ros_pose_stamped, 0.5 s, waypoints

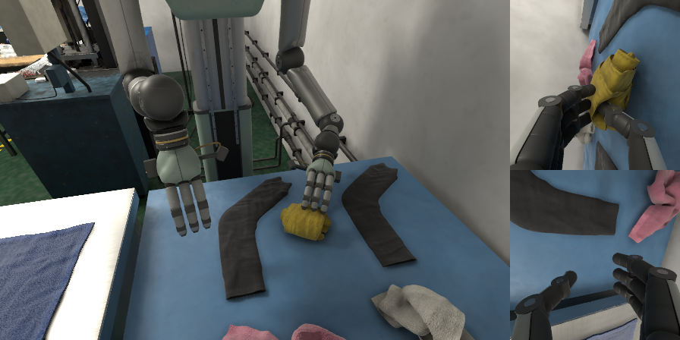R 525 -126 981, 37 6 -93, 92 14 37, 50, tips 0 -35 145, 23 32 146, 0 33 147, -23 33 146. L 483 160 897, 85 -49 -20, -21 4 -98, 7, tips 0 12 145, 23 -8 147, 0 -12 147, -23 -9 147. Base. Camera 898 -68 1378, -77 15 -62, 21 98 -2
right_pose: {position: {x: 0.5250, y: -0.1261, z: 0.9814}, orientation: {x: 0.638, y: 0.746, z: 0.145, w: 0.122}}
right_gripper: {position: 0.0496}
right_thumb: {thumb_x: 0.0000, thumb_y: -0.0345, thumb_z: 0.1453}
right_index: {index_x: 0.0230, index_y: 0.0323, index_z: 0.1463}
right_middle: {middle_x: 0.0000, middle_y: 0.0328, middle_z: 0.1466}
right_ring: {ring_x: -0.0230, ring_y: 0.0333, ring_z: 0.1464}
left_pose: {position: {x: 0.4832, y: 0.1603, z: 0.8966}, orientation: {x: -0.412, y: 0.657, z: -0.558, w: 0.294}}
left_gripper: {position: 0.0065}
left_thumb: {thumb_x: 0.0000, thumb_y: 0.0121, thumb_z: 0.1454}
left_index: {index_x: 0.0230, index_y: -0.0084, index_z: 0.1467}
left_middle: {middle_x: 0.0000, middle_y: -0.0121, middle_z: 0.1474}
left_ring: {ring_x: -0.0230, ring_y: -0.0092, ring_z: 0.1469}
base: {forward: 0.0000, left: 0.0000, turn_left: 0.000}

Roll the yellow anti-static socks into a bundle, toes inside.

right_pose: {position: {x: 0.5250, y: -0.1265, z: 0.9815}, orientation: {x: 0.639, y: 0.746, z: 0.147, w: 0.120}}
right_gripper: {position: 0.0503}
right_thumb: {thumb_x: 0.0000, thumb_y: -0.0350, thumb_z: 0.1450}
right_index: {index_x: 0.0230, index_y: 0.0330, index_z: 0.1462}
right_middle: {middle_x: 0.0000, middle_y: 0.0330, middle_z: 0.1464}
right_ring: {ring_x: -0.0230, ring_y: 0.0334, ring_z: 0.1463}
left_pose: {position: {x: 0.4715, y: 0.1679, z: 0.8830}, orientation: {x: -0.441, y: 0.717, z: -0.470, w: 0.265}}
left_gripper: {position: 0.0000}
left_thumb: {thumb_x: 0.0000, thumb_y: 0.0104, thumb_z: 0.1449}
left_index: {index_x: 0.0230, index_y: -0.0078, index_z: 0.1466}
left_middle: {middle_x: 0.0000, middle_y: -0.0090, middle_z: 0.1464}
left_ring: {ring_x: -0.0230, ring_y: -0.0090, ring_z: 0.1469}
base: {forward: 0.0000, left: -0.0001, turn_left: 0.000}
